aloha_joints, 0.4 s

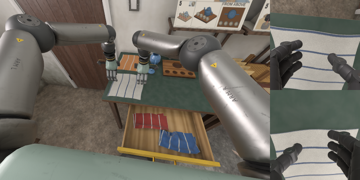R joints 102 -12 -125 44 -72 36 -32, 641 27 861, -3 -1 -100, -100 -1 3, 48, tips 0 -34 145, 23 32 146, 0 32 147, -23 32 147. L joints 107 23 -125 70 -70 25 -44, 644 236 864, -3 0 -100, 100 0 -3, 48, tips 0 33 145, 23 -32 147, 0 -32 147, -23 -32 147. Torso joints 654. Base. Camera 132 17 1374, 62 8 -78, 13 -99 0
[1.875, 0.399, -2.183, 1.214, -1.221, 0.442, -0.770, 0.38, 0.000, 0.033, 0.145, 0.023, -0.032, 0.147, 0.000, -0.032, 0.147, -0.023, -0.032, 0.147, 1.780, -0.213, -2.188, 0.775, -1.248, 0.626, -0.559, 0.38, 0.000, -0.034, 0.145, 0.023, 0.032, 0.146, 0.000, 0.032, 0.147, -0.023, 0.032, 0.147, 0.654, 0.000, 0.000, 0.000]

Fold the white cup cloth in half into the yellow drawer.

[1.875, 0.398, -2.183, 1.214, -1.222, 0.442, -0.770, 0.38, 0.000, 0.034, 0.145, 0.023, -0.032, 0.147, 0.000, -0.032, 0.147, -0.023, -0.032, 0.147, 1.780, -0.211, -2.186, 0.777, -1.248, 0.624, -0.558, 0.38, 0.000, -0.034, 0.145, 0.023, 0.032, 0.146, 0.000, 0.032, 0.147, -0.023, 0.032, 0.146, 0.654, 0.000, 0.014, 0.000]
